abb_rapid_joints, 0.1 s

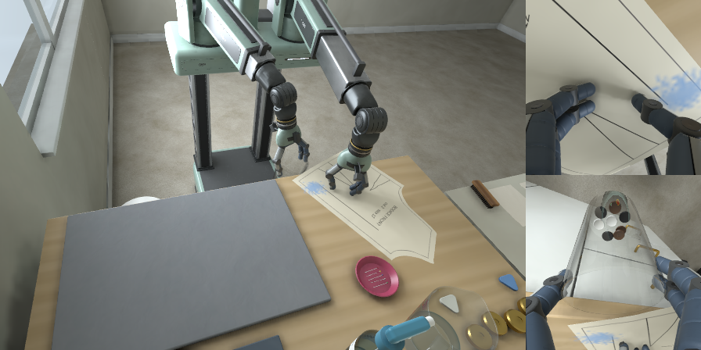R joints -20 72 20 7 -57 -96, 497 18 -17, 22 18 -96, -40 91 8, 91, tips 0 -55 146, 12 53 147, -12 53 147. L joints -5 82 193 0 -81 68, 655 118 17, 0 0 -100, -45 -89 0, 42, tips 0 30 145, 12 -28 146, -12 -29 147. Torso joints 701. Camera 1142 -363 679, -64 28 -72, 31 95 9
T_ROB_R: MoveAbsJ [-20.0,72.4,19.9,6.7,-57.0,-95.6], vmax, fine, tool0;
T_ROB_R: g_MoveTo 90.9;
T_ROB_R: Set_thumb [0.0,-55.3,145.8];
T_ROB_R: Set_index [11.5,52.7,146.7];
T_ROB_R: Set_middle [-11.5,52.7,146.6];
T_ROB_L: MoveAbsJ [-5.0,81.6,193.2,-0.2,-81.3,68.2], vmax, fine, tool0;
T_ROB_L: g_MoveTo 41.7;
T_ROB_L: Set_thumb [0.0,30.0,145.3];
T_ROB_L: Set_index [11.5,-28.4,146.4];
T_ROB_L: Set_middle [-11.5,-29.1,146.6];
Set_torso [701.4];

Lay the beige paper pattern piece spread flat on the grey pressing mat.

T_ROB_R: MoveAbsJ [-19.2,79.4,11.8,6.8,-65.9,-95.4], vmax, fine, tool0;
T_ROB_R: g_MoveTo 76.0;
T_ROB_R: Set_thumb [0.0,-23.2,143.0];
T_ROB_R: Set_index [11.5,23.9,144.6];
T_ROB_R: Set_middle [-11.5,24.0,144.6];
T_ROB_L: MoveAbsJ [-5.0,81.4,193.8,0.0,-81.3,68.1], vmax, fine, tool0;
T_ROB_L: g_MoveTo 40.9;
T_ROB_L: Set_thumb [0.0,30.3,145.7];
T_ROB_L: Set_index [11.5,-27.3,145.8];
T_ROB_L: Set_middle [-11.5,-28.3,146.7];
